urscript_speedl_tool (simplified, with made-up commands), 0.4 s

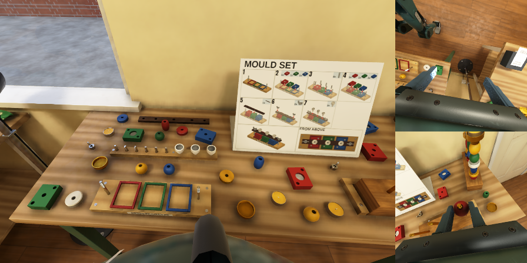R 661 297 218, 18 74 65, 96 -1 -27, 35. L -556 191 99, 0 100 0, -100 0 5, 110. Base. Camera 501, 0 70 72, 100 0 0

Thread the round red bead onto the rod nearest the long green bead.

right: speedl(in_tool([-0.108, -0.001, 0.118, 0.00, 0.00, 0.00]), a=5)
right: rq_move(188)
left: speedl(in_tool([0.000, 0.000, 0.000, 0.00, 0.00, 0.00]), a=5)
left: rq_move(0)
set_base([0.000, 0.000, 0.000])
